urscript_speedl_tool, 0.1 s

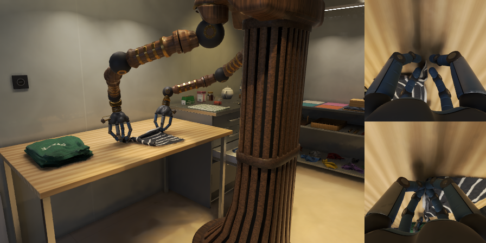R -156 482 1863, -18 97 -18, 3 -18 -98, 1, tips 0 -11 175, 11 0 174, 2 9 174, -10 -2 174. L -397 481 1624, 11 99 1, -99 11 -2, 36, tips 0 28 179, 27 0 179, 0 -28 179, -27 0 179. Base. Camera 1319, 0 22 98, 100 0 0

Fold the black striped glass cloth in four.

speedl(in_tool([0.000, 0.000, 0.000, -0.08, -0.10, 0.00]), a=5) # right
rq_move(255) # right
set_thumb([0.000, 0.000, 0.000]) # right
set_index([0.000, 0.000, 0.000]) # right
set_middle([0.000, 0.000, 0.000]) # right
set_ring([0.000, 0.000, 0.000]) # right
speedl(in_tool([0.006, 0.005, -0.008, 0.00, 0.00, 0.00]), a=5) # left
rq_move(199) # left
set_thumb([0.000, -0.030, -0.002]) # left
set_index([-0.018, 0.000, -0.002]) # left
set_middle([0.004, 0.022, 0.001]) # left
set_ring([0.021, 0.000, 0.001]) # left
set_base([0.000, 0.000, 0.00])
